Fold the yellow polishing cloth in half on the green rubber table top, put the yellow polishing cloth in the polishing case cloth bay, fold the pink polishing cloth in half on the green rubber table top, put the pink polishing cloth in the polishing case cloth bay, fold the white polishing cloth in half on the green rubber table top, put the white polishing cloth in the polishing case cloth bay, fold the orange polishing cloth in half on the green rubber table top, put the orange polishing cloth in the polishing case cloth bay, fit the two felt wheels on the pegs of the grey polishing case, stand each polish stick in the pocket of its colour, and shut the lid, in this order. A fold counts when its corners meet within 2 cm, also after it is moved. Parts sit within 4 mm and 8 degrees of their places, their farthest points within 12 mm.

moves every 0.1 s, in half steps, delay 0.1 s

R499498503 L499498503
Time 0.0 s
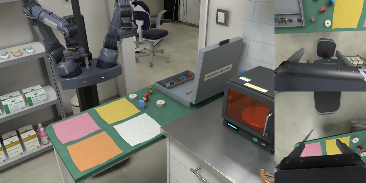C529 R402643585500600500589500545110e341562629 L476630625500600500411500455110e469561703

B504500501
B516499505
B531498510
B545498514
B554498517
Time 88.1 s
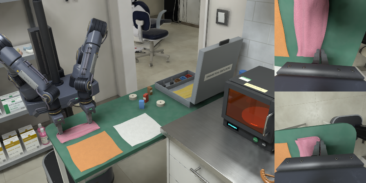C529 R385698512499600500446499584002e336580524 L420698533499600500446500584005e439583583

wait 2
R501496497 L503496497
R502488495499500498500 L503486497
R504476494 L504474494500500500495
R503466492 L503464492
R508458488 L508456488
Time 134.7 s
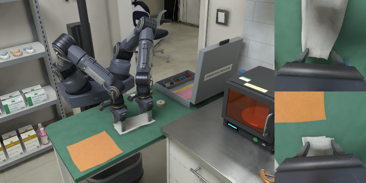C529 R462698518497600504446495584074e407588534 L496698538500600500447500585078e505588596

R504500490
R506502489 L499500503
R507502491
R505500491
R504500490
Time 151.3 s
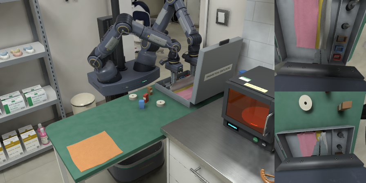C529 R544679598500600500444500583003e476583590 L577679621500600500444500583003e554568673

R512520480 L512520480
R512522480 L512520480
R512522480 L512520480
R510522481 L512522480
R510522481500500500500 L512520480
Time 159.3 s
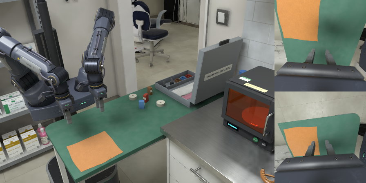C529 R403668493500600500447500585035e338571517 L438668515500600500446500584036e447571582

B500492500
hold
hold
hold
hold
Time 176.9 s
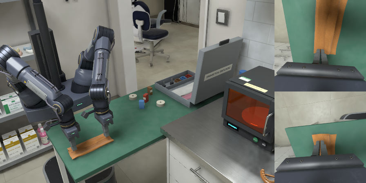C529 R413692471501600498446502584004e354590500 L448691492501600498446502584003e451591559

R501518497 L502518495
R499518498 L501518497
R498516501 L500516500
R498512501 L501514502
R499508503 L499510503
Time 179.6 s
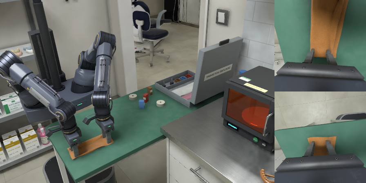C529 R412698473499600501446499584039e355593499 L447698494499600501446499584041e451593557

R493500509 L493500509
R495502509500500500506 L495502509500500500506
R495502509 L495500509
R495500509501500502506 L495502509501500502507
R495500509503500501500 L495502509
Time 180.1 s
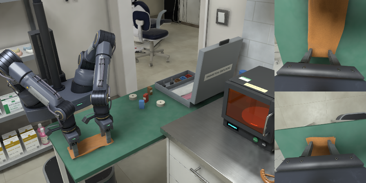C529 R411698475499600501446499584055e355591500 L446698496499600501446499584060e451592558

R496502506502500499506 L495500509500500500506
R495500509 L493502509
R495502509500500500506 L495502509500500500506
R495500509 L496500510
R495500509500500500506 L497502508501500502507
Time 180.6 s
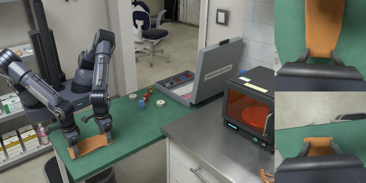C529 R410698476499600501446499584068e354590500 L445698498499600500446499584073e450591559

R493502509 L495502509
R495502509 L495500509
L495500509
R496500506 L497502508
R496500506
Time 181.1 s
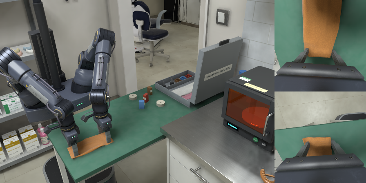C529 R409698477500600501446499584074e353590500 L444698499499600500446499584081e450590560

hold
hold
hold
R499496503 L497496503
R499490503 L497490503
R499482503 L499484503
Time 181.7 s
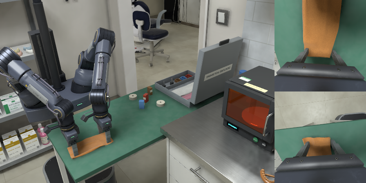C529 R409698478499600501446499584074e353589501 L444698499499600501446499584080e450590560

R500476500 L501478502
R501474497 L502474499
R504476494500500500460 L502474495501500497460
R508482488500500500460 L506482487501500497460
R510492481500500500460 L510492483500500500460
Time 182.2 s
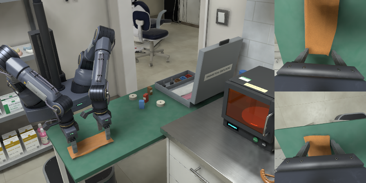C529 R409693477499600501446499584074e352587502 L444693499499600501446499584080e450588561

R513498478 L513498480
R513500478500500500460 L513498480500498500460
R513500480 L513500480499498498472
R513500480 L513500480
R513502480 L513500480
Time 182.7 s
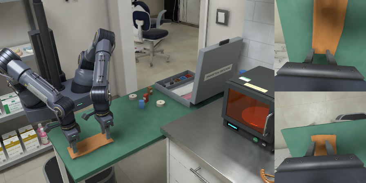C529 R413692471499600501446498584029e354591500 L448692493500600501446499584037e450591559

R512500480 L512500480
R507500486 L507500486
R504498490 L505498491
R502498495 L501498497
hold
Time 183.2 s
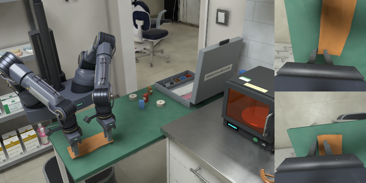C529 R415692466499600502446498584024e356594498 L451692489500600501446499584024e450594556

hold
hold
R501508502497500499500 L499510498500502500500
R501518502 L499520496
R500524500497500499500 L499524496498502501500
R500522500 L499520498
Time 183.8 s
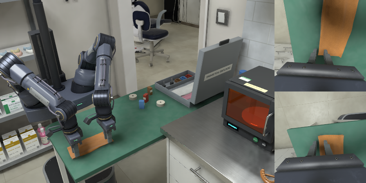C529 R416695466500600500446500584024e357596498 L450695488500600501446499584024e451597555

R500512500 L500512500
L500504500499500498500
hold
R499498503
hold
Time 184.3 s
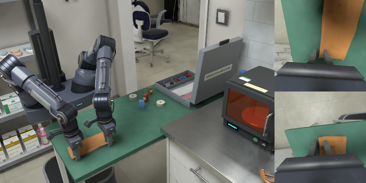C529 R416698466500600500446500584024e357596497 L450698487500600500447500585024e451597554

R499500503 L499500503
R499502503 L499502503
R498504501 L499504503
R500506500 L501504502
R501506502 L501504502
R499504503500500500495 L499506503500500500496
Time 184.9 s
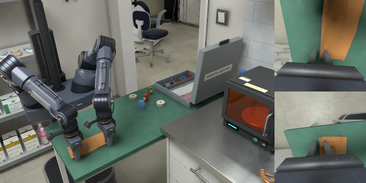C529 R416698466500600500446500584025e358597497 L450698487500600500447500585024e451598554

R499506503
R498504505500500500492 L498506505500500500492
R496504506 L496504506
R496504506500500500488 L496504506500500500491
R497504508 L498504505
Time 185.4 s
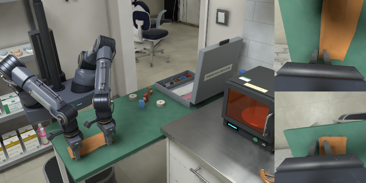C529 R416698466500600500446500584024e358597497 L450699488500600500447500585016e451598554

R497504508500500500489 L498504505498500501497
R498504505 L498502505
R498504505499500498497 L498502505500500500497
R496504506 L496504506
R494504507 L497502508
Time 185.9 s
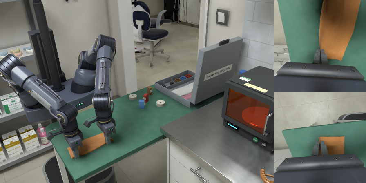C529 R415698467500600499446501584005e357596498 L450699488500600500447500585003e451597554

R495504509 L495504509
R493504509 L495504509500500500500
hold
hold
hold
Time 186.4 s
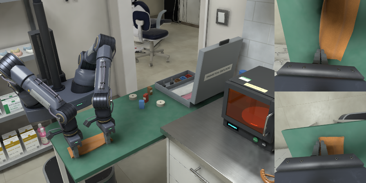C529 R415698468501600499446501584005e357595498 L449699489500600499447501585003e451596555

R496498506 L497498508
R494490507 L495490509
R495480509501500502495 L495480509
R495470509 L495470509
R493462514 L493462514
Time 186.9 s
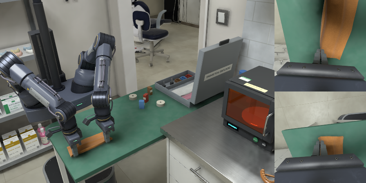C529 R414695469500600500446500584003e355593499 L448695490500600500447500585003e450594557

R490458517 L488458518
R487456522 L487456522
R486454525 L485454523
R486454525 L484456524
R484454526 L484454526
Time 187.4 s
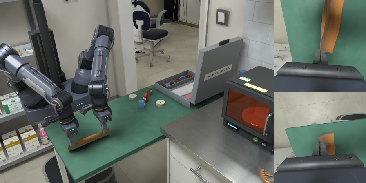C529 R411684474500600499447500584002e351586503 L445685495500600500447500585003e449587562

R484456526 L484454526
R484456526 L484456526
R484454526 L484456526
R483454526 L484454526
R483456526503500501500 L483456526
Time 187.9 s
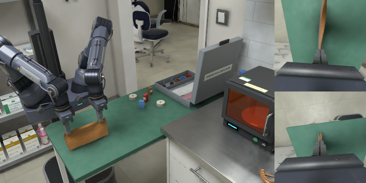C529 R407672481500600499446500584002e343577510 L441672502500600500447500585003e447577572

R483456526 L483456526
R484458526 L483458526
R484456526 L484456526
R484456526 L484456526
R484458524 L486458525
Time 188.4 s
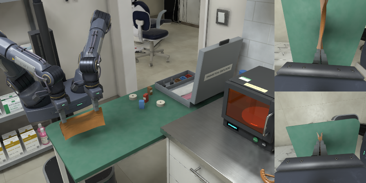C529 R402660487499600500446499584002e336571516 L437660509500600500447500585003e445571581

R487466520 L487466522
R490472519 L488472518
R494480513 L492480512
R495486509 L495486509
hold
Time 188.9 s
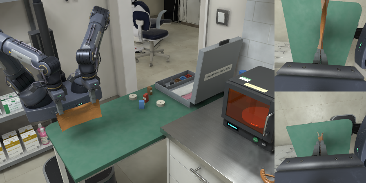C529 R400653491499600501446499584002e333568520 L434654512500600500447500585003e444568586

R499496503
hold
L499500503500498500500
L499498503
hold
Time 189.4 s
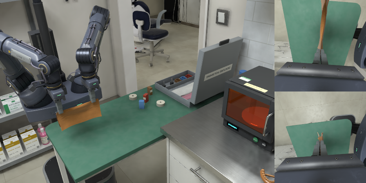C529 R400653491499600501446499584002e333568520 L434653513500600500446500584003e444568586

hold
hold
hold
hold
hold
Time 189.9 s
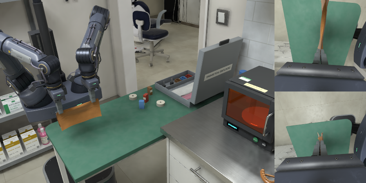C529 R400653491499600501446499584002e333568520 L434653513500600500446500584003e444568586

hold
hold
hold
hold
hold
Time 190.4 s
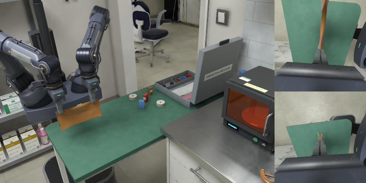C529 R400653491499600501446499584002e333568520 L434653513500600500446500584003e444568586

hold
hold
hold
hold
hold
